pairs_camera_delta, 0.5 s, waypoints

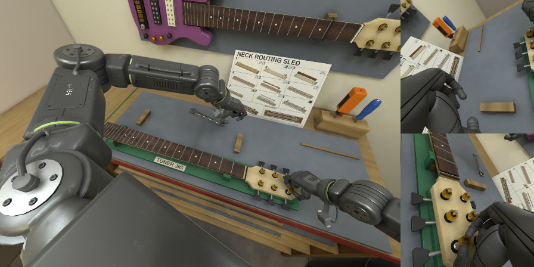R 303 190 533, -1 61 79, -44 -71 55, 6, tips 15 25 90, 15 50 92, 5 37 55, -9 35 48, -18 34 44. L 115 -41 578, 1 62 79, -96 23 -17, 18, tips 14 -18 91, 14 -61 92, 6 -37 62, -9 -34 56, -18 -32 50. Base. Head 33 52. Camera 617, 0 -61 -79

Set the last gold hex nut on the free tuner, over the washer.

R: position x=+0 y=+8 z=+10 rotation rx=+0.0 ry=+0.0 rz=+0.0 grip=-6 thumb thumb_x=+0 thumb_y=+2 thumb_z=-2 index index_x=+1 index_y=-5 index_z=-2 middle middle_x=+0 middle_y=+0 middle_z=+0 ring ring_x=+1 ring_y=-1 ring_z=+0 little little_x=+1 little_y=-1 little_z=+1 | L: position x=+0 y=+0 z=+0 grip=+1 thumb thumb_x=+0 thumb_y=+1 thumb_z=+0 index index_x=+0 index_y=+0 index_z=+0 middle middle_x=+0 middle_y=+0 middle_z=+0 little little_x=+0 little_y=+0 little_z=+0 | base forward=+0 left=+0 turn_left=+0.0 | head pan=-1.0 tilt=-0.4
